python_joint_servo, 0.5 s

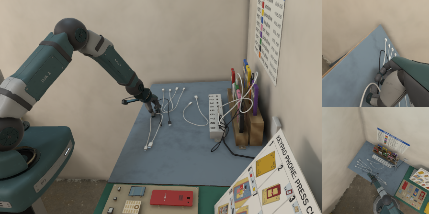R joints -64 52 93 -5 -24, 346 577 -4, 26 -2 -97, 13 99 1, 5, tips 18 32 105, 18 61 106, 6 43 74. Torso joints 624. Base. Camera 601 -485 606, -19 87 -46, 98 16 -11
arm.servo_j([-1.111, 0.901, 1.631, -0.089, -0.414])
arm.gripper.move(0.005)
arm.move_thumb(0.018, 0.032, 0.105)
arm.move_index(0.018, 0.061, 0.106)
arm.move_middle(0.006, 0.043, 0.074)
torso.move(0.624)
base.move(0.000, 0.000, 0.000)

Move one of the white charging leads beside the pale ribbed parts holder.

arm.servo_j([-1.111, 0.911, 1.627, -0.089, -0.415])
arm.gripper.move(0.000)
arm.move_thumb(0.017, 0.036, 0.106)
arm.move_index(0.018, 0.056, 0.108)
arm.move_middle(0.006, 0.044, 0.075)
